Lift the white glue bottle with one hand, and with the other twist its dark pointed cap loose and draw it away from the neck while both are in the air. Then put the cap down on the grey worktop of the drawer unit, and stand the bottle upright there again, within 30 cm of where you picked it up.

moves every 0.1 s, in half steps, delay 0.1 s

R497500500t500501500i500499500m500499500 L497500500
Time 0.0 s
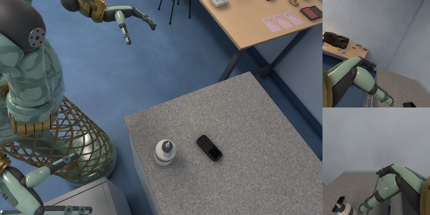C562 R468595264577554535537508407081t513490603i518589604m503590605e448553313 L492601367567538436431500427081t513510603i518411604m503411605e417567420

R504496505497496503500t500509501i500491501m500491500
R513490512492492507500t500511501i500487501m500488500
R528486521485486510500t500515501i500486501m500488500
R540486529480480514500t500508500i500494500 L497500503
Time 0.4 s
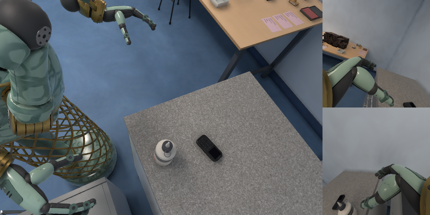C562 R470594265574557536539506408073t513497604i518581605m503582605e450554315 L491601367567538436431500427081t513510603i518411604m503411605e417567420

R548492535479478515500t500512500i500493500
R551500535479478515500t500503500i500498500m500496500
R551506535479476515500t500512500i500493500m500495500
R551514535479476515500t502525495i500484498m500489498e531542539
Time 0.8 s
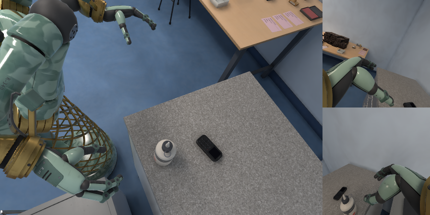C562 R481593272560571536553498415053t513509605i518572606m503575605e456560325 L492601367567538436431500427081t513510603i518411604m503411605e417567420

R551522535477478517500t500498500i500501500m500498500e544556536
R554528535477478517500e546564535
R553532534479478515500e540566531
R550536534479476515500e528562529
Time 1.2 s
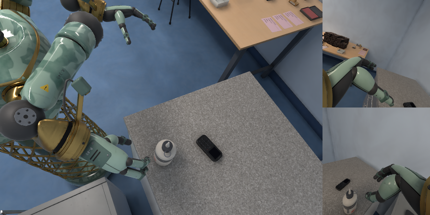C562 R494599281541585532569493428046t513512605i518570606m503571605e464571332 L491601367567538436431500427081t513510603i518411604m503411605e417567420

R547540533479476515500e522564526
R543542532479478515500e521568524
R539542527479478515500e521570519
R535544525479478515500e519572513
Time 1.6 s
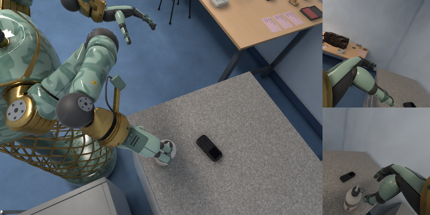C562 R504608287525594523582493443051t513508605i518572606m503571605e470585338 L491601367567538436431500427081t513510603i518411604m503411605e417567420

R531542524479476515500e513568510
R528540521479476515500e510562505
R520538514479478515500e505552503
R512534511480480514500e501538502
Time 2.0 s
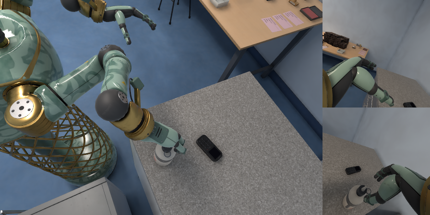C562 R511618292509599510591496460051t513508605i518572606m503571605e473599340 L492601367567538436431500427081t513510603i518411604m503411605e417567420

R505524506486484512500e500530506
R501516504491490508500e503520500
R498508501494494502500
R497502500
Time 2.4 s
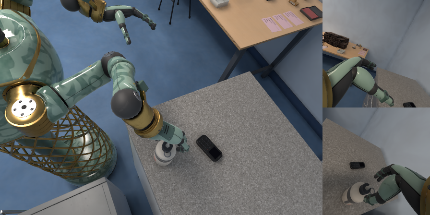C562 R513623293500600501595500469051t513508605i518572606m503571605e473606340 L491601367567538436431500427081t513510603i518411604m503411605e417567420

R497500500500500500500
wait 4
R496498498
hold
R494500500
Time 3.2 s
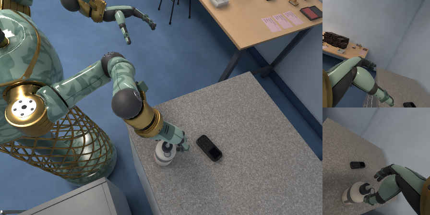C562 R513623293500600500595500470051t513508605i518572606m503571605e473606340 L491601367567538436431500427081t513510603i518411604m503411605e417567420

hold
hold
R500510500500496500500t500505500i500496500m500495500
R502522499500492500500
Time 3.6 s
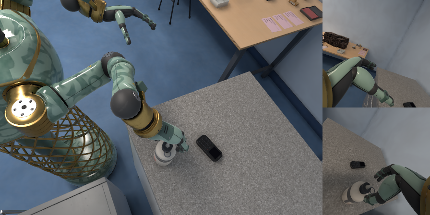C562 R512623293500600500595500470051t513508605i518572606m503571605e473606340 L491601367567538436431500427081t513510603i518411604m503411605e417567420

R502532499500492500500t500505500m500495500
R500534500500492500500t500504500i500495500m500495500e500528497
R498528501500492500500t500504500i500495500m500495500
R497518500499494498500t500504500i500495500m500495500
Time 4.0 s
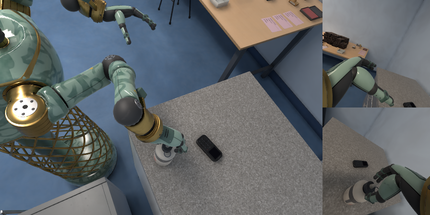C562 R513630293500600500597500476041t513513605i518567606m503566605e473610340 L491601367567538436431500427081t513510603i518411604m503411605e417567420

R497508500t500504500i500494500m500495500
Rt500504500i500494500m500495500
R497500500t500505500i500494500m500495500
Rt500505500i500493500m500495500
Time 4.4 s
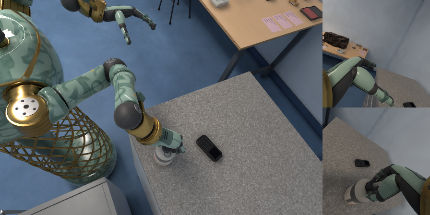C562 R513632293500600500598500478030t513517605i518560606m504559605e473612340 L491601367567538436431500427081t513510603i518411604m503411605e417567420

Rt500505500i500499500m500495500
R497500500500496500500t500502499i500497499m500499499
R497500500500476500500t500510498i500493498m500498499
R497500500500450500500t501517495i499488496m500495498
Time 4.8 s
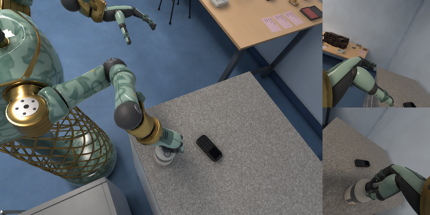C562 R513632293500600500598500480025t513519605i518558606m503556606e473612340 L491601367567538436431500427081t513510603i518411604m503411605e417567420

R496500498500428500500t502522493i499485495m500493497e534462460
R496500498500412500500e532434454
R497500500500406500500e525418449
R497500500500404500500m501494498e518420445
